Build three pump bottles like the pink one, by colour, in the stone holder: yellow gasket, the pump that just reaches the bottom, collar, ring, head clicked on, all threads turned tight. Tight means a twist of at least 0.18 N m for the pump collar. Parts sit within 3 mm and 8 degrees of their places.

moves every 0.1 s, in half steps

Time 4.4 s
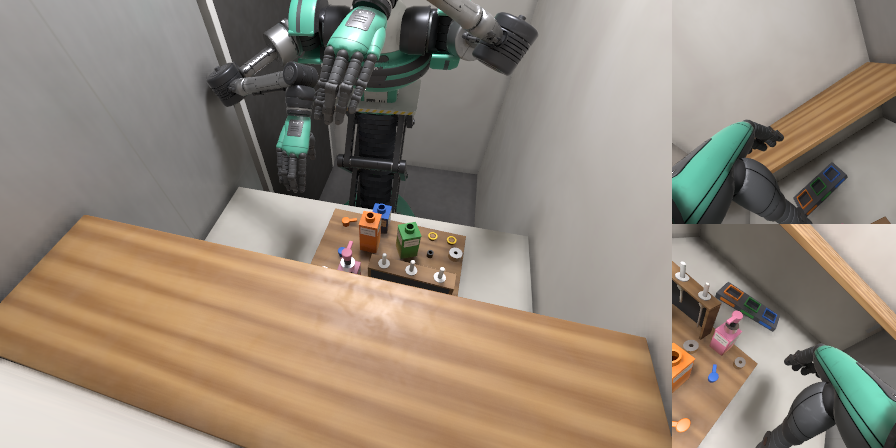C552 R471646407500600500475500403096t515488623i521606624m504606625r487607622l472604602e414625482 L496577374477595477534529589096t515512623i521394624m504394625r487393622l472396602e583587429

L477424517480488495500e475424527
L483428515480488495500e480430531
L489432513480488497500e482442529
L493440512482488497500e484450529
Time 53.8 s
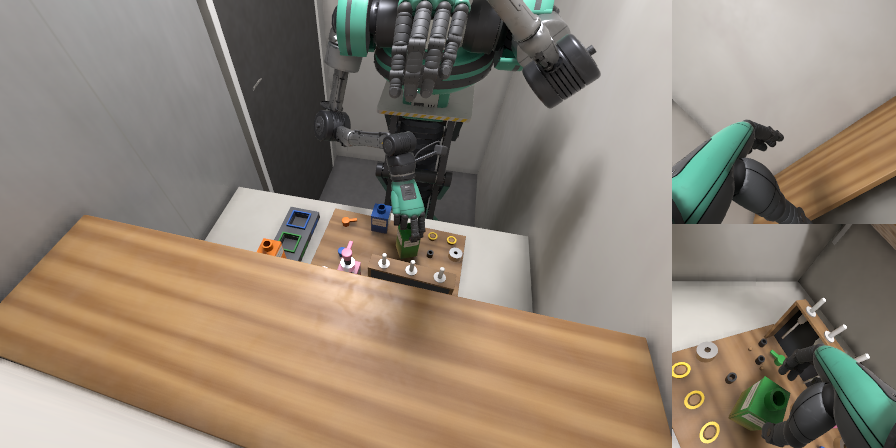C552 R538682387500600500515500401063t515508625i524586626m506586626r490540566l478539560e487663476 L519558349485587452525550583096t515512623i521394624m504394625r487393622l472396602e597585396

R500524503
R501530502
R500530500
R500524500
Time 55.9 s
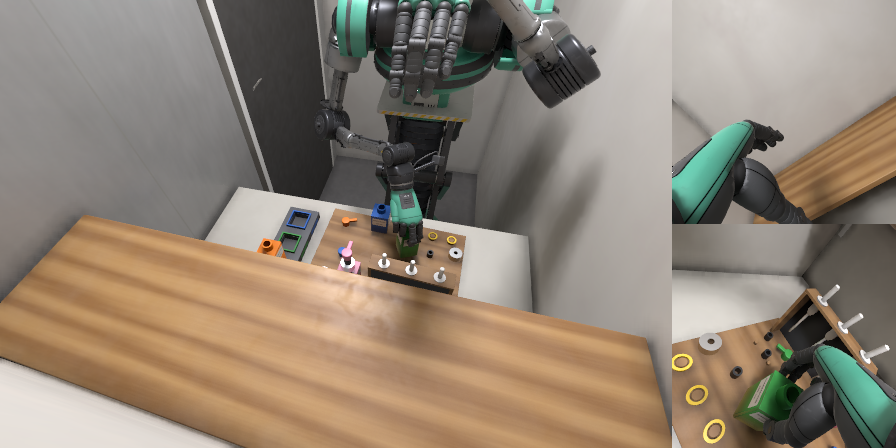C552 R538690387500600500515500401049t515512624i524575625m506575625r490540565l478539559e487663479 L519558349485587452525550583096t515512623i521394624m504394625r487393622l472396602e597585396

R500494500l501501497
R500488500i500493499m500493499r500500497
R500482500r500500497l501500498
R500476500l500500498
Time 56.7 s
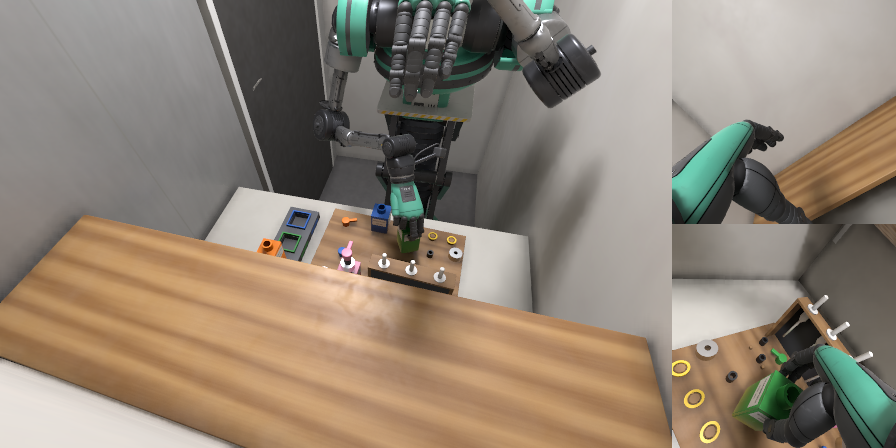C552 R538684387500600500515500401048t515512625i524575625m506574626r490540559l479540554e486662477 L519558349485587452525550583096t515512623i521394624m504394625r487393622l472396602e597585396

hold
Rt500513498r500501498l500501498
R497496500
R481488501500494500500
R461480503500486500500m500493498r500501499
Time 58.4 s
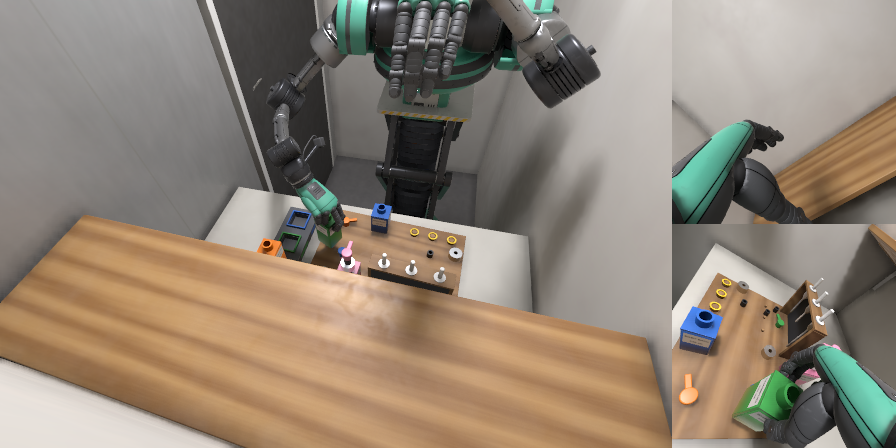C552 R480678393499600500578501437047t515512624i524575625m507574625r490542556l478542551e452643487 L519558349485587452525550583096t515512623i521394624m504394625r487393622l472396602e597585396

R404496509500462503500
R405496511500462503500
R408496509498466501500
R420498508500470500500
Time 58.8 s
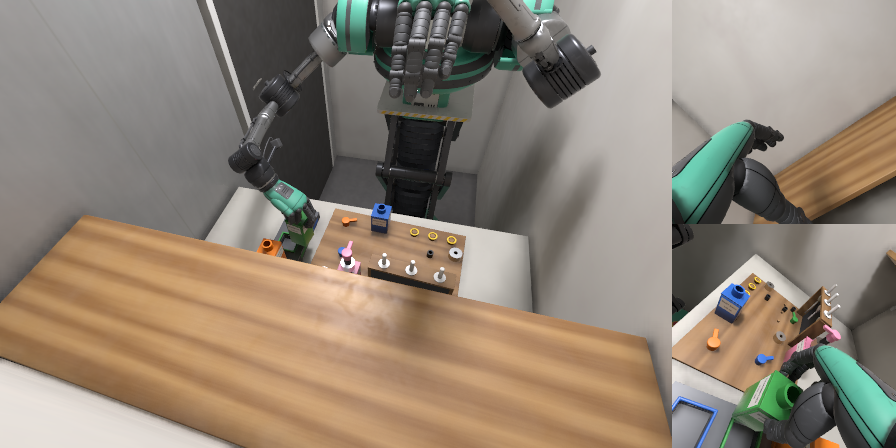C552 R462677394498600499590501456047t515512624i524575625m507574625r490542556l478542551e449638483 L519558349485587452525550583096t515512623i521394624m504394625r487393622l472396602e597585396

R439508507501476502500
R459516504501484502500
R480514502500492503500
hold
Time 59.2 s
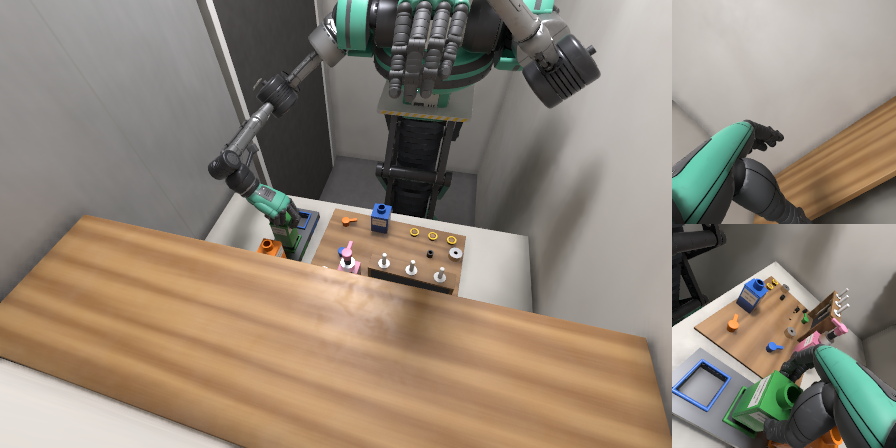C552 R451680395498600499596501471047t515512624i524575625m507574625r490542556l478542551e449636479 L519558349485587452525550583096t515512623i521394624m504394625r487393622l472396602e597585396

R500500500
hold
R500500500
R500506500500500497500
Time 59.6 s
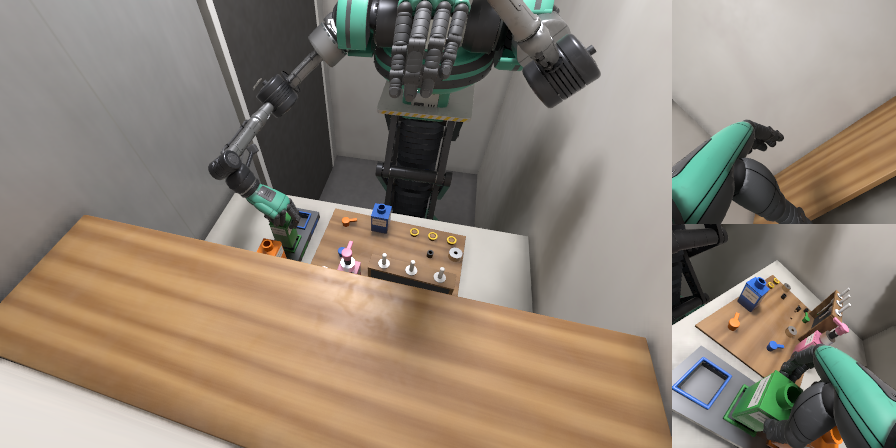C552 R450680395498600498596502471047t515512624i524575625m507574625r490542556l478542551e449636479 L519558349485587452525550583096t515512623i521394624m504394625r487393622l472396602e597585396

R498510501500502497500
R498512501t501512499m499492497
R500512500
R501512502
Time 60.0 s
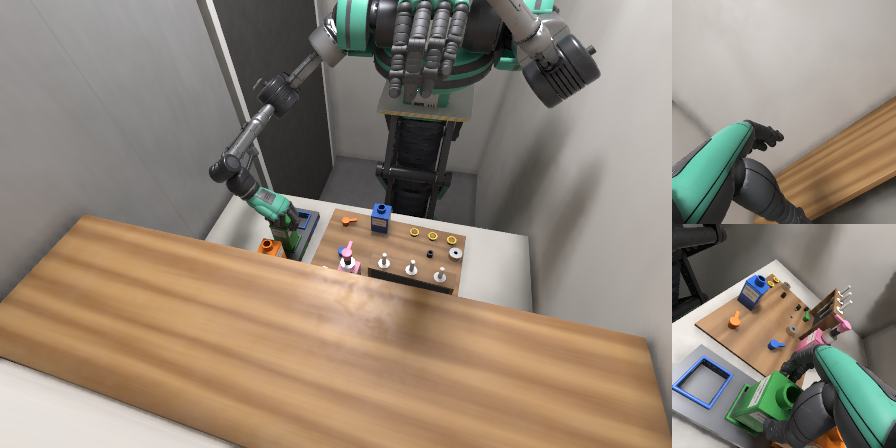C552 R450682395499600499595501470047t516512624i524575625m506574625r490542556l478542551e449636479 L519558349485587452525550583096t515512623i521394624m504394625r487393622l472396602e597585396

R501512502
hold
hold
Rt499513499i500496500m500495499
hold
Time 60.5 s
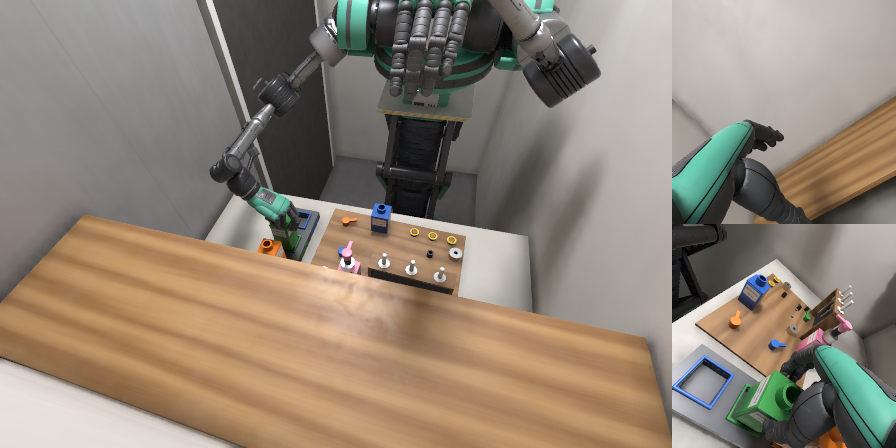C552 R450683396499600498595501470047t516511624i524574625m506573624r490542556l478542551e449636479 L519558349485587452525550583096t515512623i521394624m504394625r487393622l472396602e597585396

hold
R499500498
R499492498
R499484498
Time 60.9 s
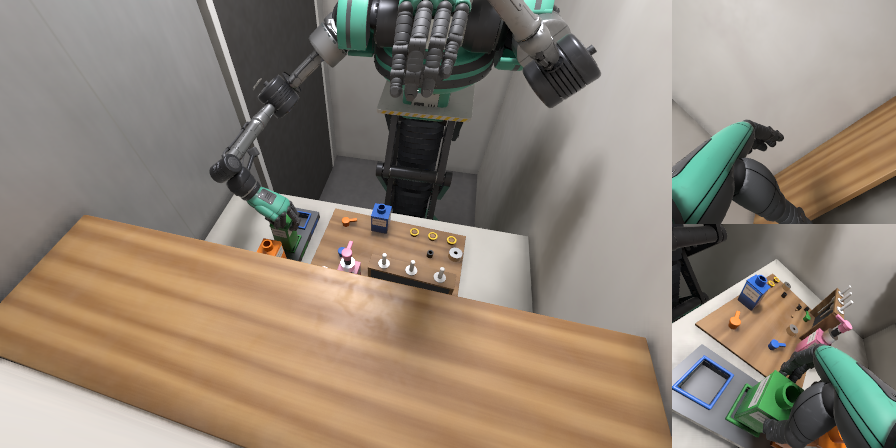C552 R450682396499600499595501470048t515512624i524575626m506574625r490542556l478542551e449636479 L519558349485587452525550583096t515512623i521394624m504394625r487393622l472396602e597585396

R500480500
hold
R501494502
hold
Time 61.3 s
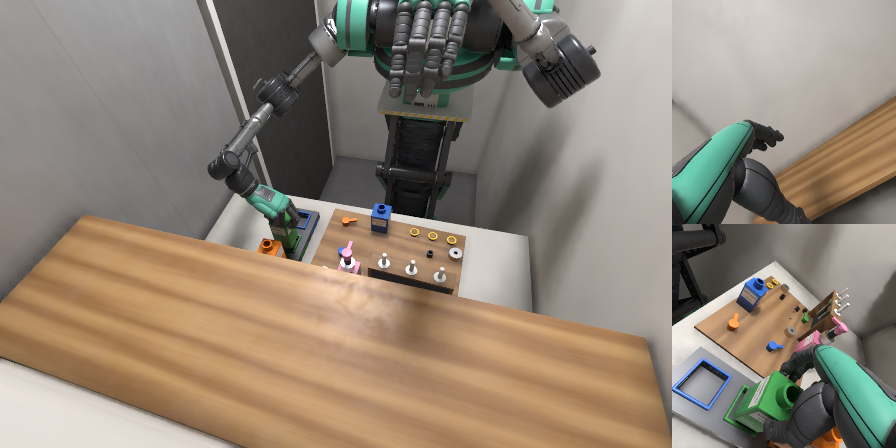C552 R450680396499600499595501470048t515512624i524575626m506574625r490542556l478542551e449636479 L519558349485587452525550583096t515512623i521394624m504394625r487393622l472396602e597585396

hold
R500506497503498498500
R500510497506498498500
R500512497506498498500
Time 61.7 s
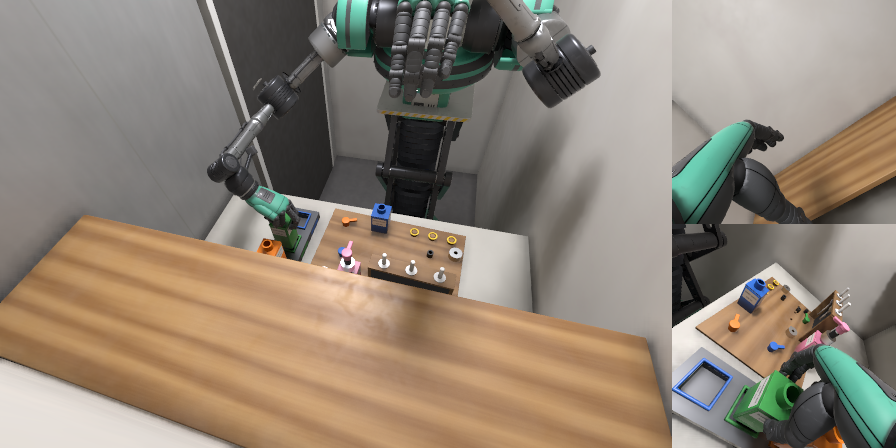C552 R450681395500600501596500471048t515512624i524575626m506574625r490542556l478542551e449636478 L519558349485587452525550583096t515512623i521394624m504394625r487393622l472396602e597585396

R500510500
R501512502
R501512502
R500508500
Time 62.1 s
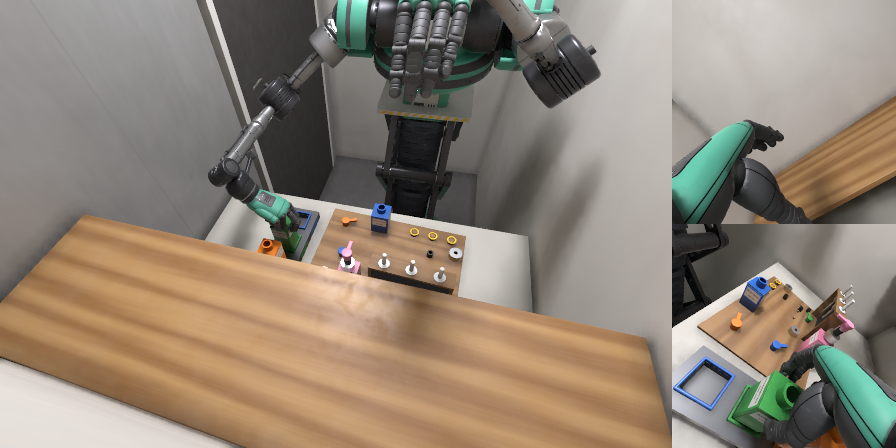C552 R450683395500600502596500471048t515512624i524575626m506574625r490542556l478542551e450636477 L519558349485587452525550583096t515512623i521394624m504394625r487393622l472396602e597585396

hold
hold
hold
R501508502
R501516502
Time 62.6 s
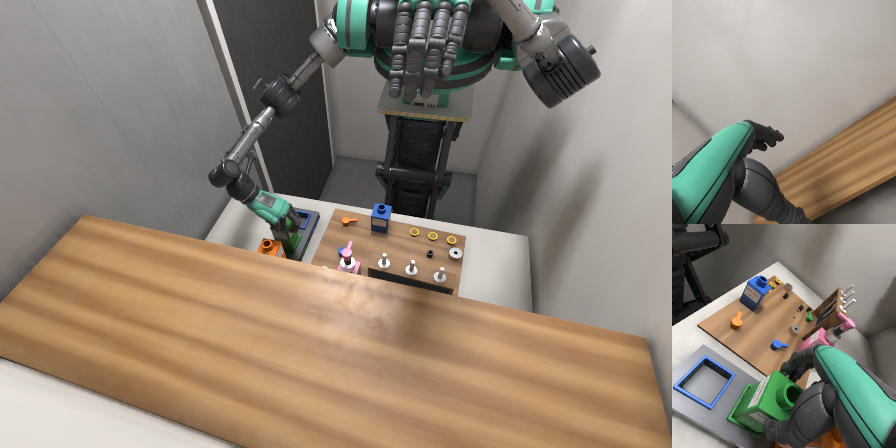C552 R450684395500600502596500471048t515512624i524575626m506574625r490542556l478542551e450636476 L519558349485587452525550583096t515512623i521394624m504394625r487393622l472396602e597585396

R501520502
R500518500
R500516500
R500512500t500510499i500496499
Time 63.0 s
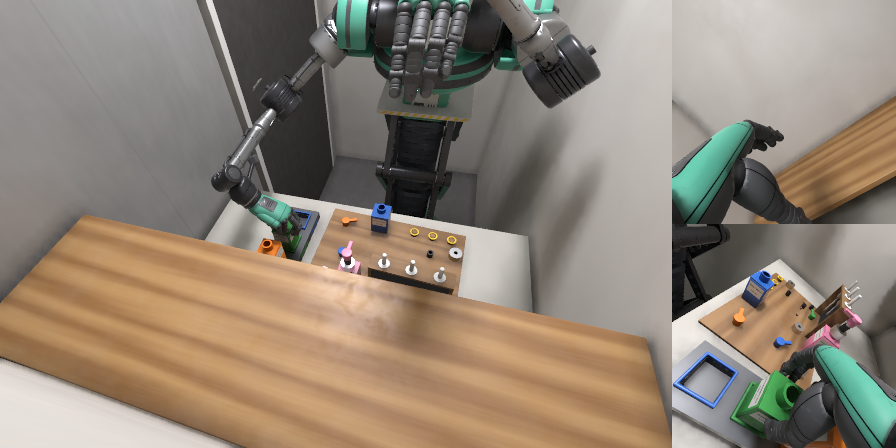C552 R450688395500600502596500471048t515512624i524575626m506574625r490542556l478542551e451637476 L519558349485587452525550583096t515512623i521394624m504394625r487393622l472396602e597585396

Rt500503500i500499500m500498500
Rt500499500i500501500m500501500
Rt500499500i500502500m500502500
Rt500498500i500502500m500502500
Rt500498500i500503500m500502500
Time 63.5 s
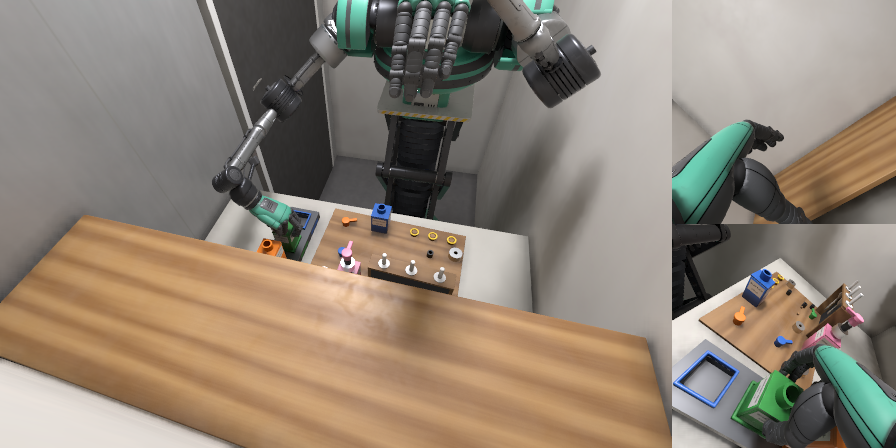C552 R450689395500600502596500471052t515510624i524577626m506576625r490542556l478542551e451638476 L519558349485587452525550583096t515512623i521394624m504394625r487393622l472396602e597585396

Rt500495500i500507500m500507500r500499502l500499501
Rt500497500i500508500m500507500r500497503
Rt500501500i500505500m500506500r500498506l501498505
Rr500499504l501499504
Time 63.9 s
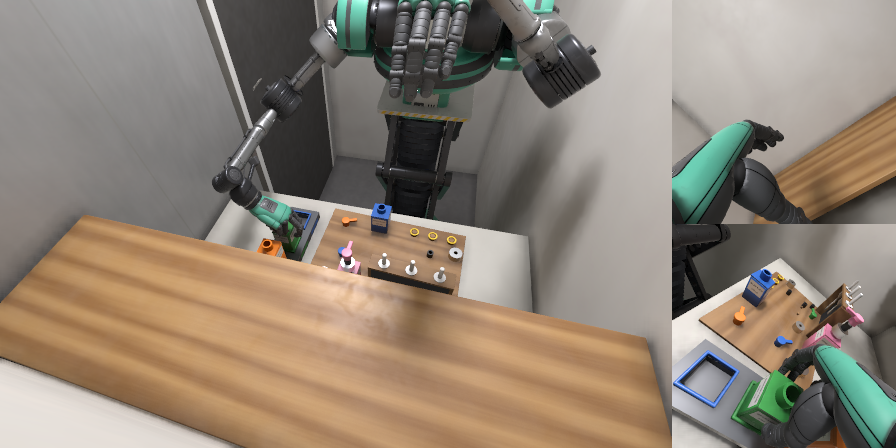C552 R450689395500600502596500471062t515507624i524584626m506584625r490540560l478540554e451638476 L519558349485587452525550583096t515512623i521394624m504394625r487393622l472396602e597585396

R500496500r500500503
R500474500r500500502l501499503
R503448500t500499500i500502500m500502500r500500502
R521430505r500500502l500499503
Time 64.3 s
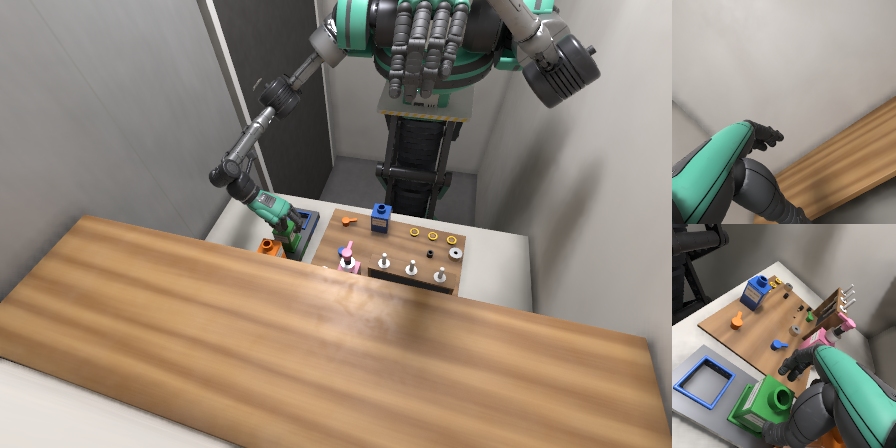C552 R451682395500600502596501471061t515508624i524585626m506585625r490540563l479539558e450636477 L519558349485587452525550583096t515512623i521394624m504394625r487393622l472396602e597585396

R544428510r500500502
R572452518500502500500r500500502
R594480522l500501501
R606498525r500500501
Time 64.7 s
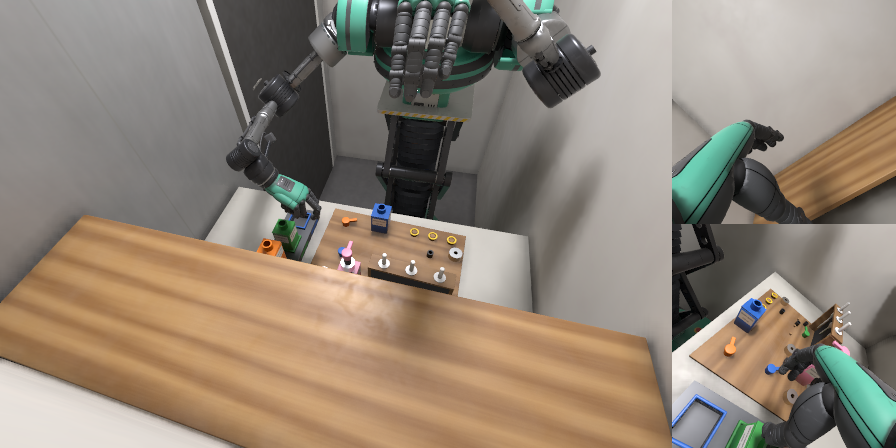C552 R467674399499600502596501470063t515508624i524586626m506586625r490540565l478539559e449637483 L519558349485587452525550583096t515512623i521394624m504394625r487393622l472396602e597585396

R608498524499502498500
R608500524
R608500524
R608504524
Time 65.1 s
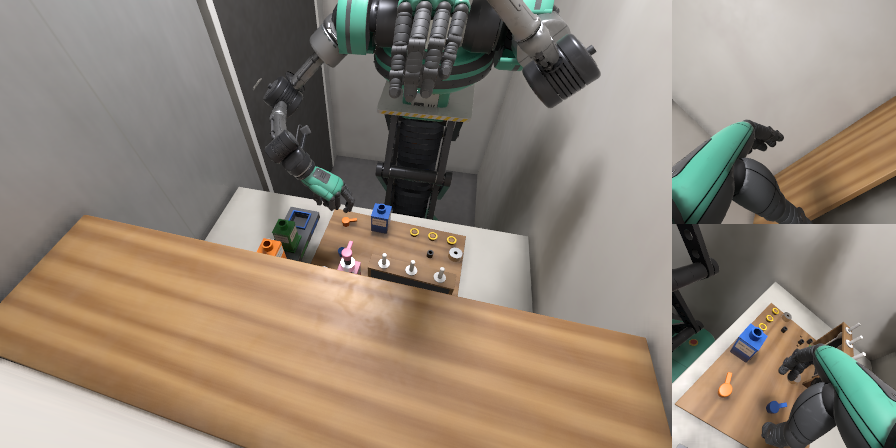C552 R489674404500600501595501470063t515508624i524586626m506586625r490540566l478539560e451642487 L519558349485587452525550583096t515512623i521394624m504394625r487393622l472396602e597585396

R606508525
R605518524499502498500
R601532524
R594540522
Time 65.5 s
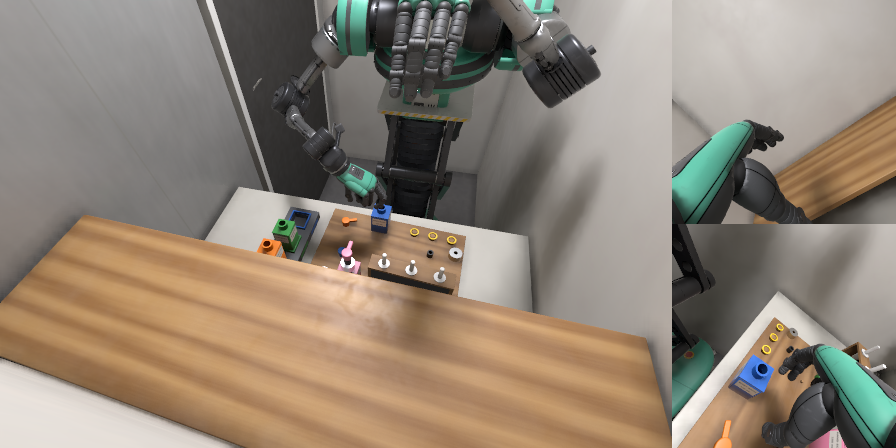C552 R508678408500600501595500469063t515508624i524586626m506586625r490540566l478539560e455647489 L519558349485587452525550583096t515512623i521394624m504394625r487393622l472396602e597585396

R582544518500502500500
R558542513
R536540509
R515524504
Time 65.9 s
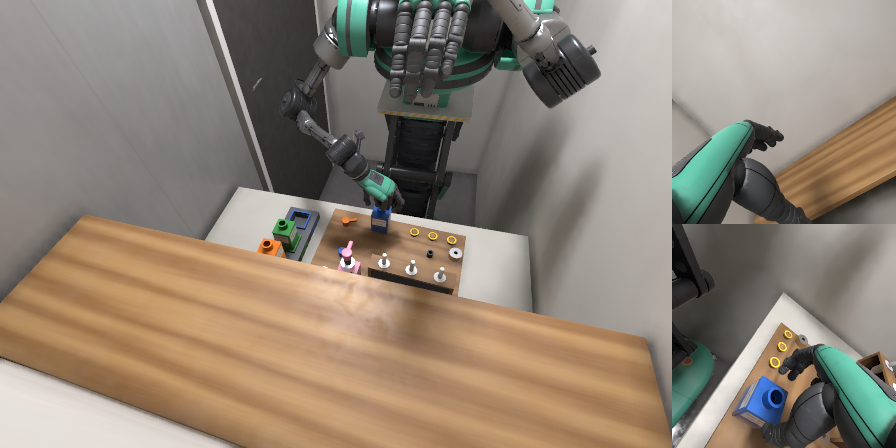C552 R521688411499600501595501468063t515508624i524586626m506586625r490540566l478539560e460652489 L519558349485587452525550583096t515512623i521394624m504394625r487393622l472396602e597585396

R504510502
hold
hold
R498512501
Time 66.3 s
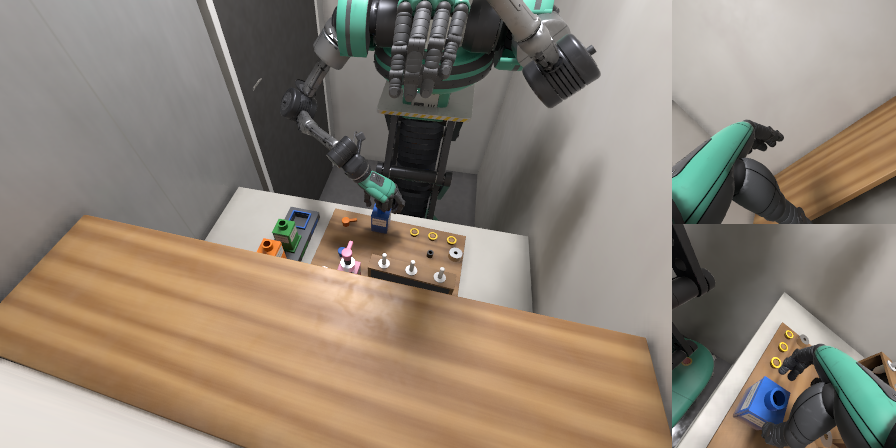C552 R521688411500600501595500468063t515508624i524586626m506586625r490540566l478539560e461652490 L519558349485587452525550583096t515512623i521394624m504394625r487393622l472396602e597585396

R498524501
R498530501
R499528498
R500524500
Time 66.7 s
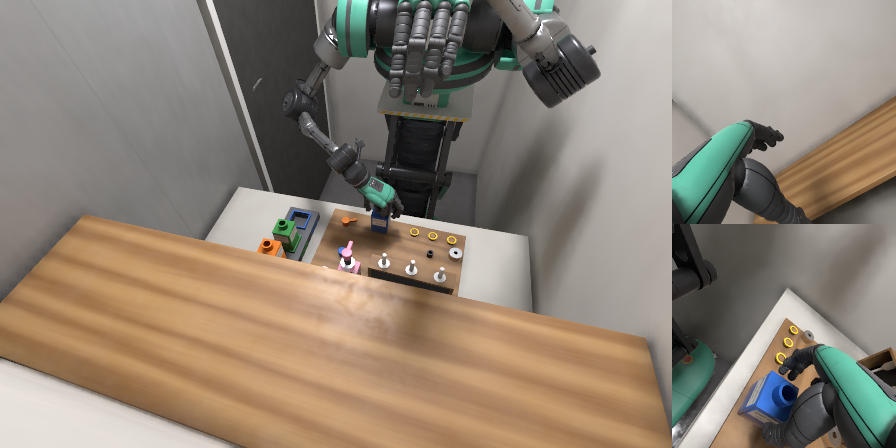C552 R521694411500600501595500468063t515508624i524586626m506586625r490540566l478539560e462653491 L519558349485587452525550583096t515512623i521394624m504394625r487393622l472396602e597585396

R500518500
R500510500
hold
R501500502
Rt500503500i500498500m500497500
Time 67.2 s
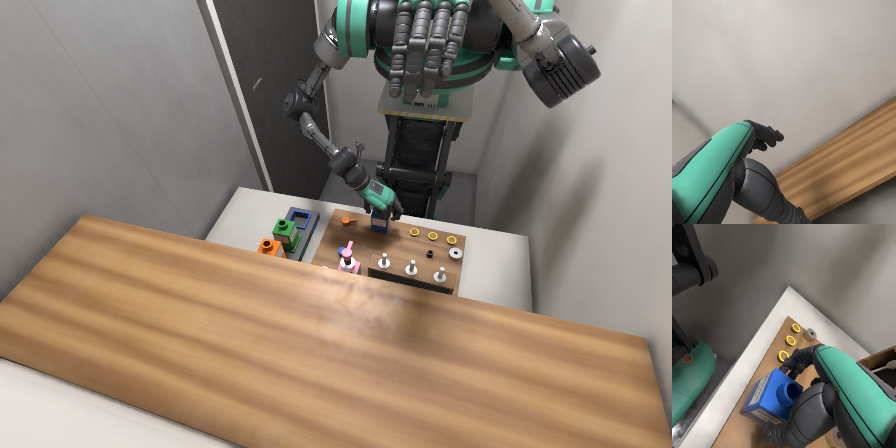C552 R521697412500600501595500468063t515508624i524586626m506586625r490540566l478539560e462653491 L519558349485587452525550583096t515512623i521394624m504394625r487393622l472396602e597585396

Rt500506500i500496500m500495500
hold
Rt500505500i500496500m500495500
Rt500504500i500495500m500496500
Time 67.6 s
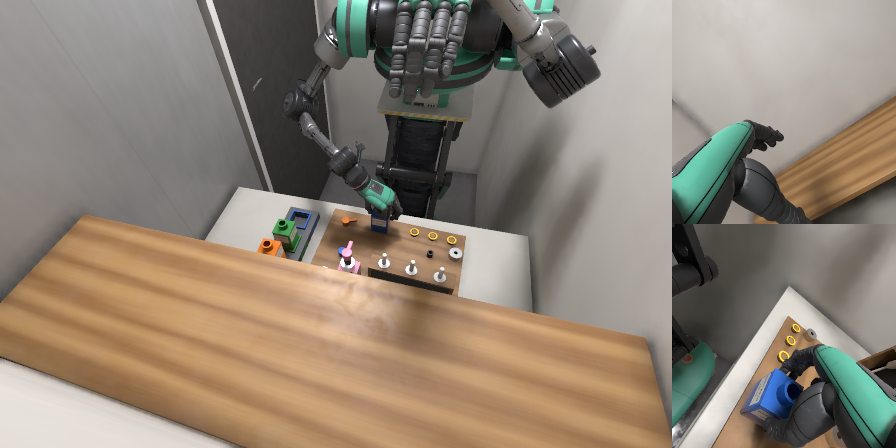C552 R521697412500600501595500468052t515514624i524581626m506580625r490540566l478539560e462653491 L519558349485587452525550583096t515512623i521394624m504394625r487393622l472396602e597585396

Rt500504500i500495500m500496500
Rt500499500i500495500m500501500
Rt500501500i500499500m500499500
Rt500506500i499498500m500498500r500500499l500500499
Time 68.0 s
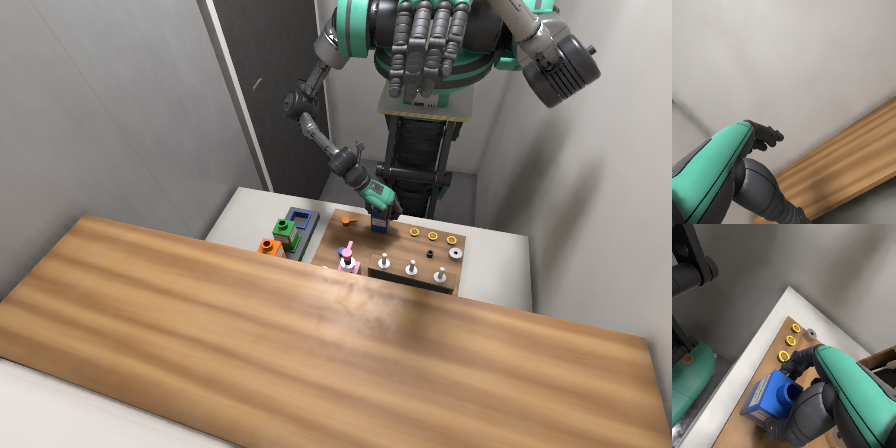C552 R521696412500600501595501468050t515513624i524578626m506579625r490540566l478539560e462653491 L519558349485587452525550583096t515512623i521394624m504394625r487393622l472396602e597585396

Rt500512499i499496499m500495499r500500497l501500497
R500498500t501513498i499495499m500495499
R500494500t501512498i500493499m500494499r500500497
R500488500m500493499r500500497l501500498
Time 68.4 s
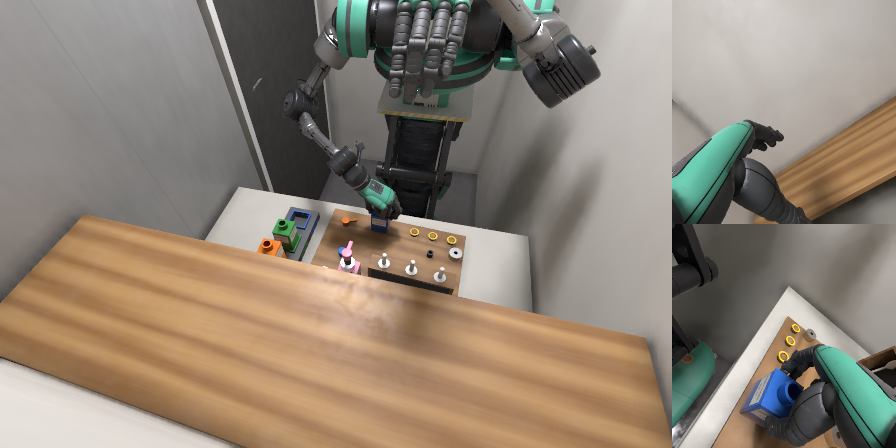C552 R521696412500600501595501468048t515516624i524578625m506578625r490540562l479539557e462653491 L519558349485587452525550583096t515512623i521394624m504394625r487393622l472396602e597585396

R500482500l500500498
R500478500m500494499r500500497l500500498
R500474500r500500497l500500498
R500476500
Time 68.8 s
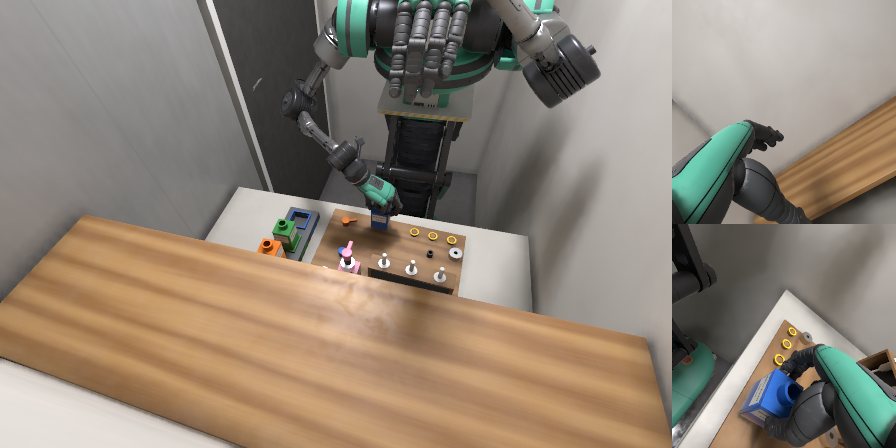C552 R521692412500600501595500468048t515515624i524578625m506578625r491540559l479539554e461652491 L519558349485587452525550583096t515512623i521394624m504394625r487393622l472396602e597585396

R500484500t501512499r500501498l500501498
hold
hold
Rr499501499l500501499
R497498500
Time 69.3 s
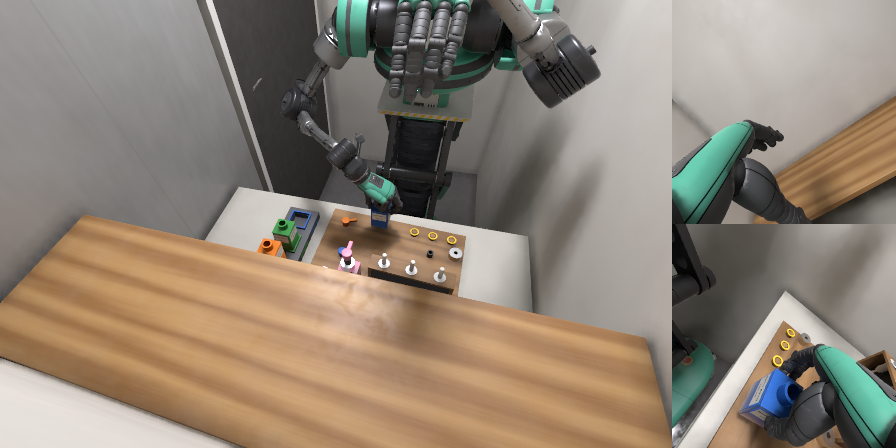C552 R521690412500600501595500468048t515515624i524578625m506578625r490541557l479541552e461652490 L519558349485587452525550583096t515512623i521394624m504394625r487393622l472396602e597585396

R480488502
R453480504r500501499l500501499
R424482507
R405488508
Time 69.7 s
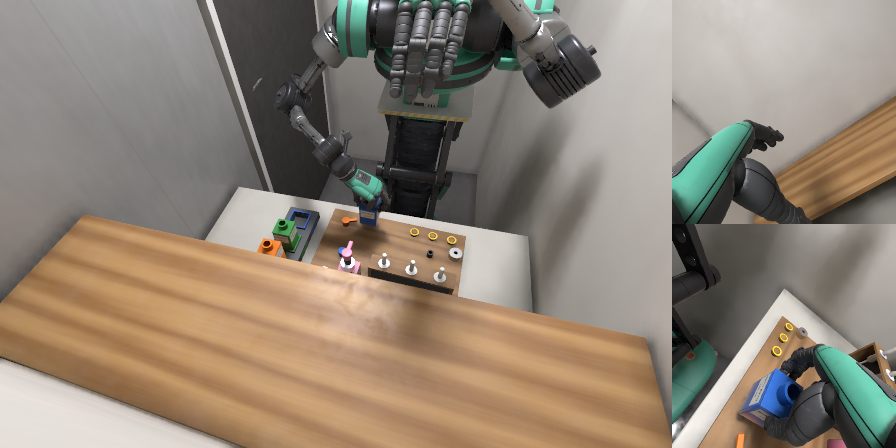C552 R509687412500600500595500468048t515515624i524578625m506578625r490542556l478542551e456649493 L519558349485587452525550583096t515512623i521394624m504394625r487393622l472396602e597585396

R395492511
R392492510498498501500
R392494510
R392494510
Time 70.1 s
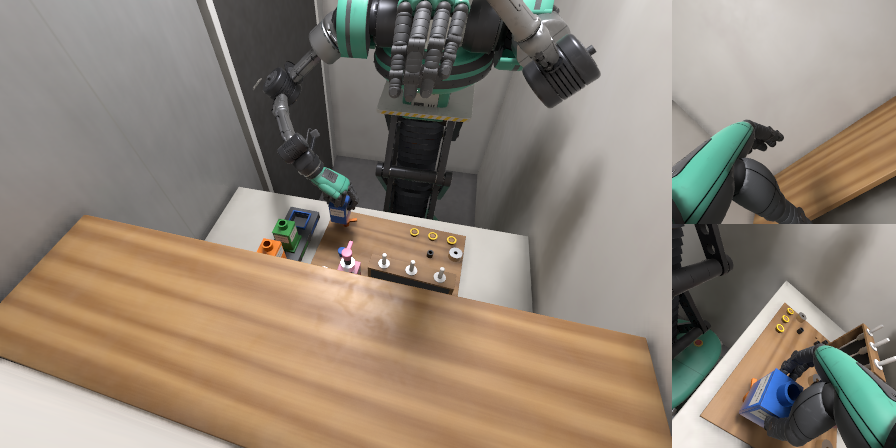C552 R487685414500600499595500469048t515515624i524578625m506578625r490542556l478542551e449641500 L519558349485587452525550583096t515512623i521394624m504394625r487393622l472396602e597585396

R392494510501500502500
R392494510
R398494508
R407496507
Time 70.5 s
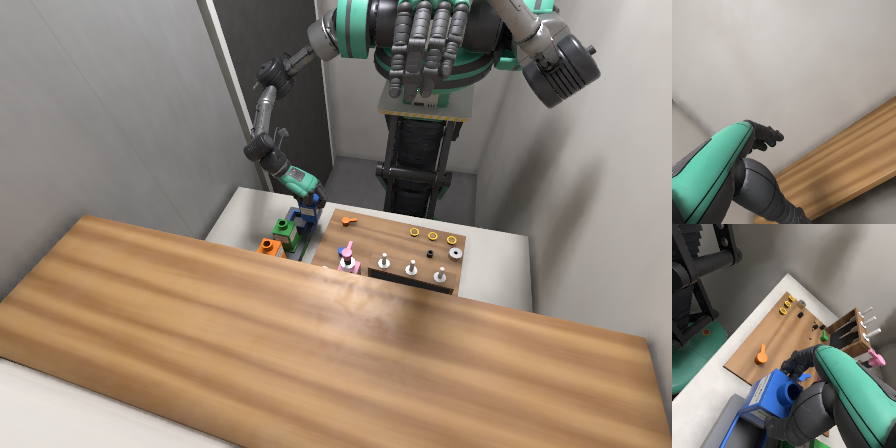C552 R465684416499600500595500469048t515515624i524578625m506578625r490542556l478542551e445635503 L519558349485587452525550583096t515512623i521394624m504394625r487393622l472396602e597585396

R429506506
R450516506
R475514503
R491504501
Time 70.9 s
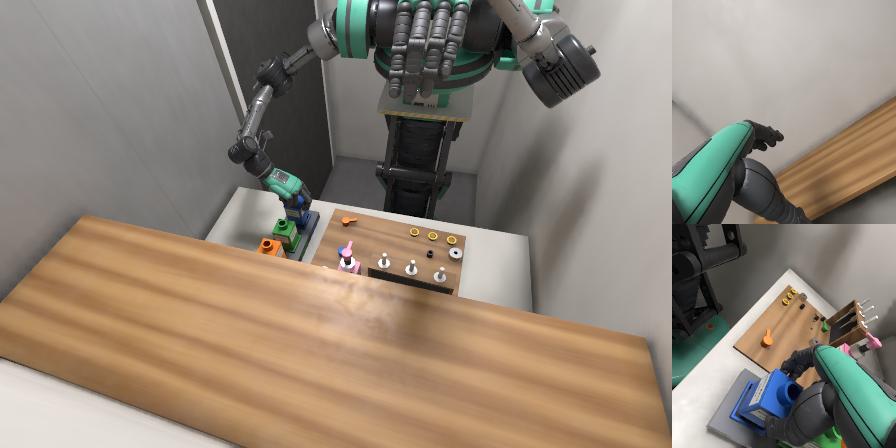C552 R456686417499600500595501469048t515515624i524578625m506578625r490542556l478542551e444634503 L519558349485587452525550583096t515512623i521394624m504394625r487393622l472396602e597585396

R500500500
hold
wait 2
R500502500498498501500
R500506500500498503500
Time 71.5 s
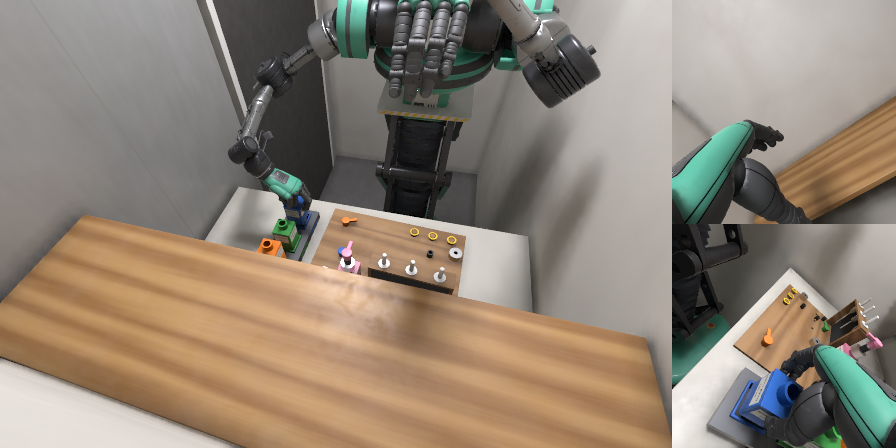C552 R456687417498600499595501470048t515515624i524578625m506578625r490542556l478542551e444634503 L519558349485587452525550583096t515512623i521394624m504394625r487393622l472396602e597585396

R500510500
R500510500
R500512500
R500512500
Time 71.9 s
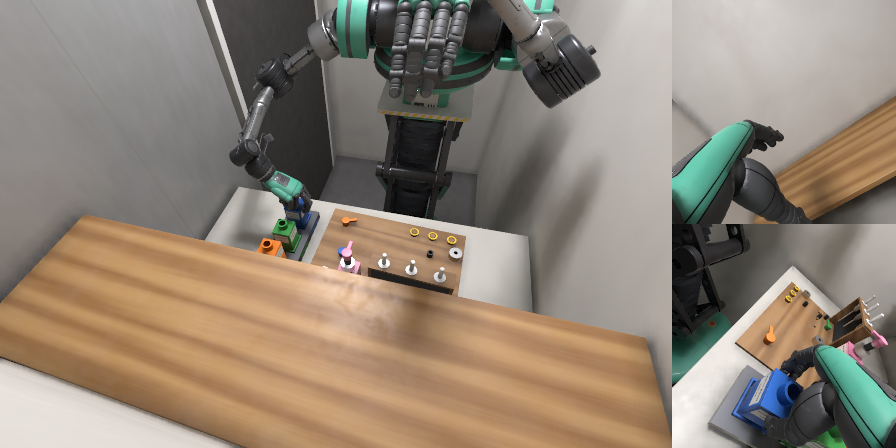C552 R456689417498600500595502470047t516515624i524578625m506578625r490542556l478542551e445634503 L519558349485587452525550583096t515512623i521394624m504394625r487393622l472396602e597585396

R503508500
hold
R500500500
hold
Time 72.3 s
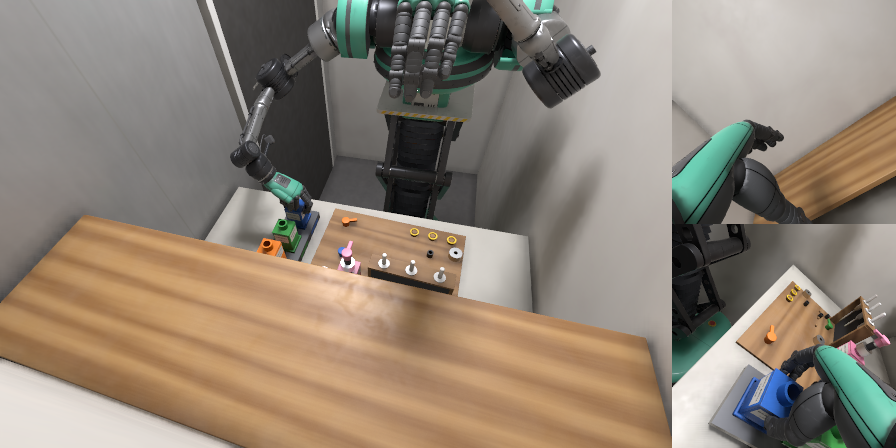C552 R456690417498600500595502470048t516515625i524578625m506578625r490542556l478542551e445635503 L519558349485587452525550583096t515512623i521394624m504394625r487393622l472396602e597585396

R500500500
R500508500
R500516500
R500518500
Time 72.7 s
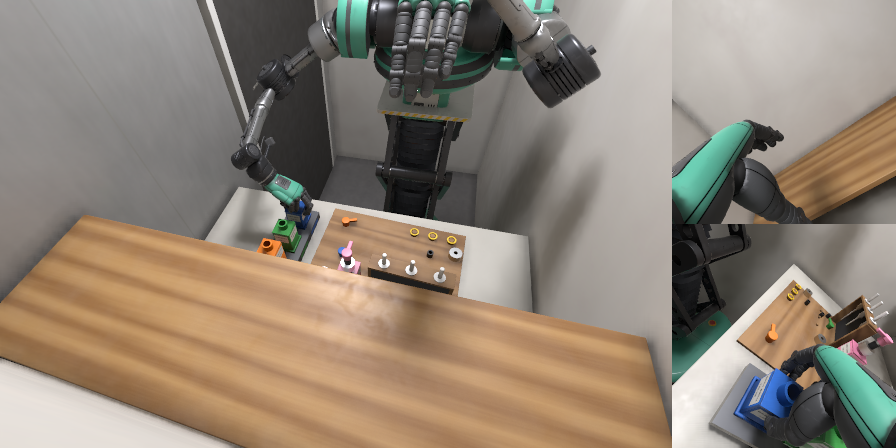C552 R456692417498600500595502470048t516515625i524578625m506578625r490542556l478542551e445635502 L519558349485587452525550583096t515512623i521394624m504394625r487393622l472396602e597585396

R500518500
R500516500
R501512502t501509499i499496500m500495499r500501500
Rt500503500i500499500m500498500
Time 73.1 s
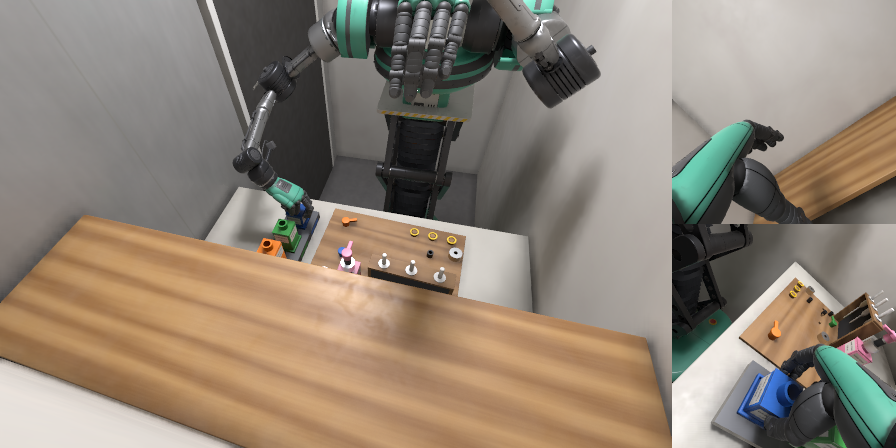C552 R456695417498600500595502470048t516515625i524578626m506578625r490542556l478542551e446637502 L519558349485587452525550583096t515512623i521394624m504394625r487393622l472396602e597585396

Rt500499500i500501500m500501500r500499500
R500500500t500499500i500501500m500502500r500499500
Rt500498500i500502500m500502500
Rt500498500i500503500m500503500
Rt500495500i500505500m500505500r500500501l500499501
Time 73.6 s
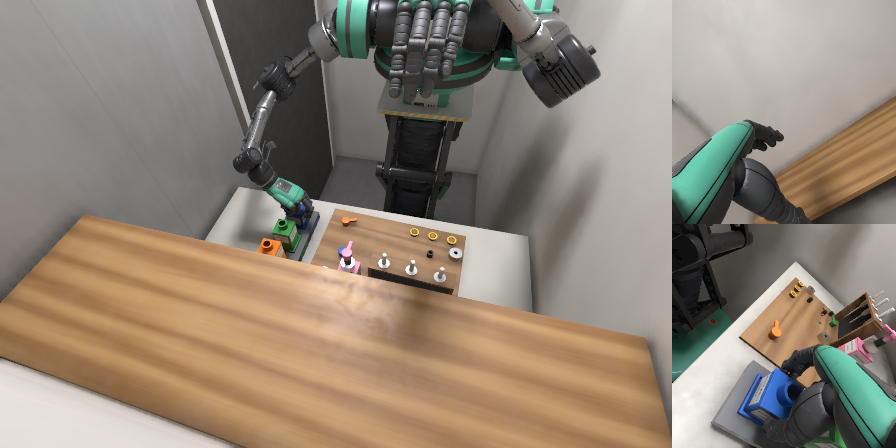C552 R456695417498600500595502470053t516512625i524580626m506580625r490541556l478542551e446637502 L519558349485587452525550583096t515512623i521394624m504394625r487393622l472396602e597585396

Rt500496500r500499504
Rl501498505
Rr500499507l500499503
R500494500l501499506
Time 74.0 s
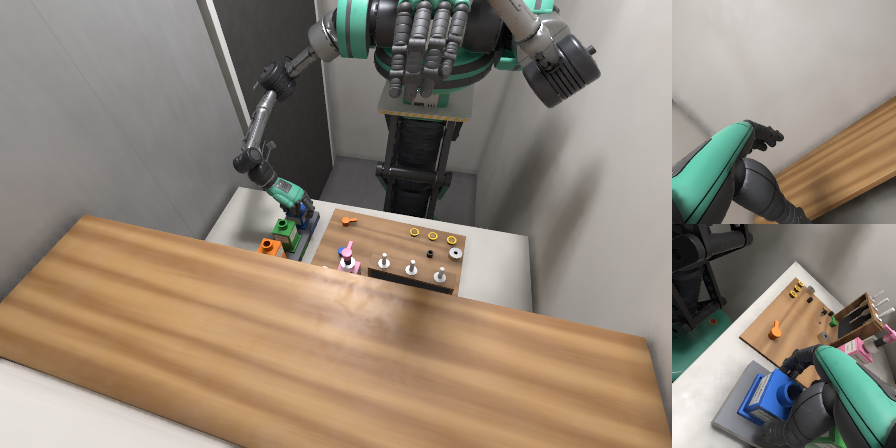C552 R456695417498600500595502470061t516509625i524584626m507584625r490540561l478540555e446637502 L519558349485587452525550583096t515512623i521394624m504394625r487393622l472396602e597585396

R500474500
R504450499t499502500i500498500m500497500r500500503l501499504
R519432496t499508500i500492500m500492500
R540428494500502500500t500511500i500488500m500488500
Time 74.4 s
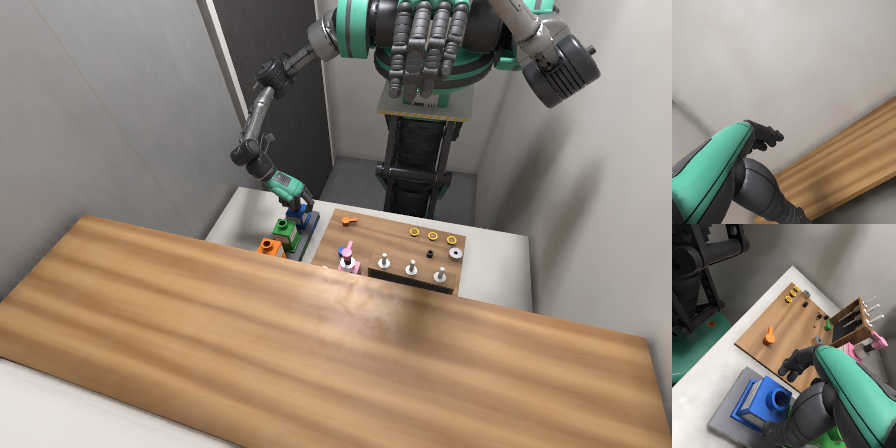C552 R458687417498600500595502470056t515511625i524582626m506582625r490540566l479539559e444634503 L519558349485587452525550583096t515512623i521394624m504394625r487393622l472396602e597585396

R571450489500504497500t500511500m500493500
R594478485500506497500t500503500m500495500
R608496483t500503500m500497500
R609500481500506500500i499498500m500498500
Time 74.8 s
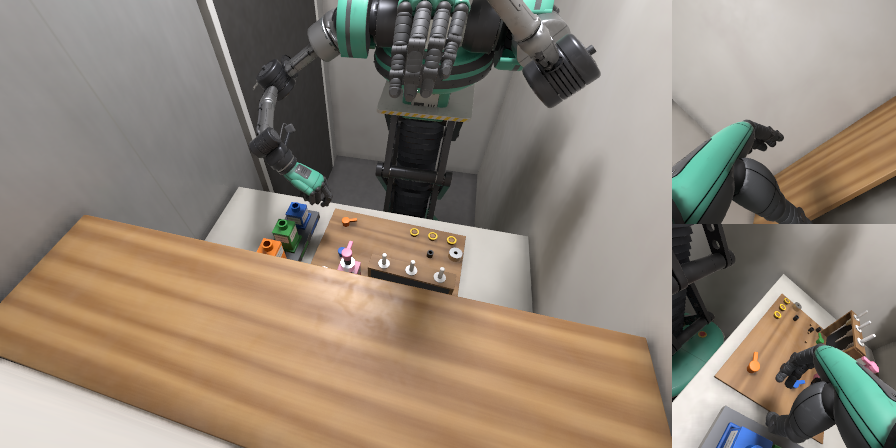C552 R472680414498600500594501467038t515519625i524572626m506573625r490540566l479539560e446636501 L519558349485587452525550583096t515512623i521394624m504394625r487393622l472396602e597585396

R608500483500506500500t500507499i499496499m500497499r500500498l500500499
R608500483500506500500t500502500i500499500m500499500r499500500l499500500
R608498483499506498500i500501500l500500501
R608500483499506498500m500501500r500500501l500500501
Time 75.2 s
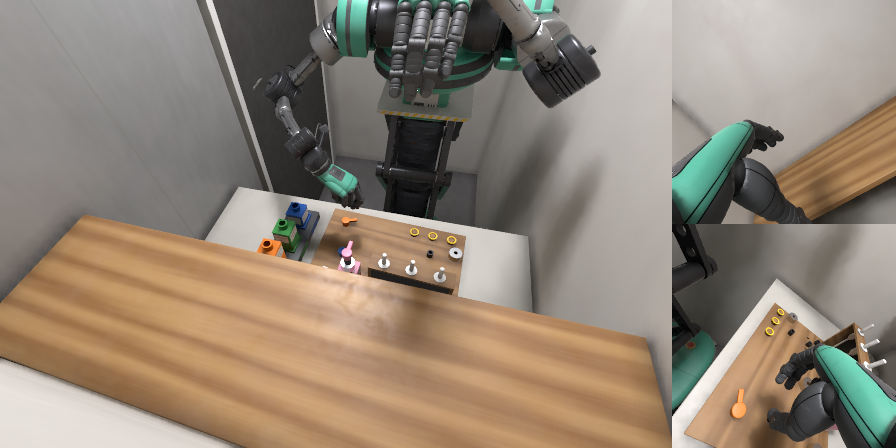C552 R495680411498600500593502463032t515523624i524570625m506571625r490540565l478539559e451643495 L519558349486587452525550583096t515512623i521394624m504394625r487393622l472396602e597585396

R608502483499506498500t500499500i500501500m500501500
R607506481499506498500
R601522483499506498500
R596538483499506498500
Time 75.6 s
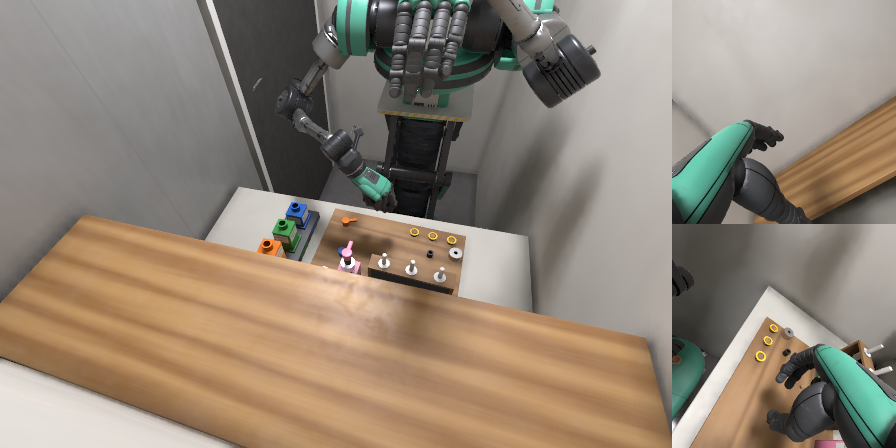C552 R517682407499600500591501459034t515522625i524571625m506572625r490540566l479539560e459650486 L519558349486587452525550583096t515512623i521394624m504394625r487393622l472396602e597585396

R593554486502506499500
R588560486500506500500
R581562489499504498500
R571560489499504498500
